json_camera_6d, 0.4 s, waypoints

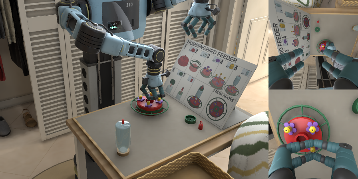R 80 47 1277, -2 89 46, 54 40 -74, 0, tips 19 -4 107, 19 6 108, -19 5 108, -19 -5 108. L 253 -216 1136, -1 88 47, -83 25 -50, 45, tips 19 31 115, 19 -31 115, -19 -31 115, -19 31 115. Base. Camera 711, 1 -89 -46
{"right": {"position": [0.080, 0.047, 1.277], "rotation": [0.839, -0.240, 0.489, 0.544, 0.396, -0.739], "gripper": 0.000, "thumb": [0.019, -0.004, 0.107], "index": [0.019, 0.006, 0.108], "middle": [-0.019, 0.005, 0.108], "ring": [-0.019, -0.005, 0.108]}, "left": {"position": [0.253, -0.216, 1.136], "rotation": [0.554, 0.395, -0.733, -0.832, 0.248, -0.496], "gripper": 0.045, "thumb": [0.019, 0.031, 0.115], "index": [0.019, -0.031, 0.115], "middle": [-0.019, -0.031, 0.115], "ring": [-0.019, 0.031, 0.115]}, "base": [0.000, 0.000, 0.000]}

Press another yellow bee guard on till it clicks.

{"right": {"position": [0.131, 0.039, 1.312], "rotation": [0.839, -0.241, 0.488, 0.545, 0.395, -0.740], "gripper": 0.000, "thumb": [0.019, 0.007, 0.098], "index": [0.019, -0.010, 0.092], "middle": [-0.019, -0.012, 0.092], "ring": [-0.019, 0.012, 0.093]}, "left": {"position": [0.254, -0.216, 1.137], "rotation": [0.554, 0.394, -0.733, -0.832, 0.247, -0.496], "gripper": 0.046, "thumb": [0.018, 0.031, 0.115], "index": [0.019, -0.031, 0.115], "middle": [-0.019, -0.031, 0.115], "ring": [-0.019, 0.031, 0.115]}, "base": [0.000, 0.000, 0.000]}
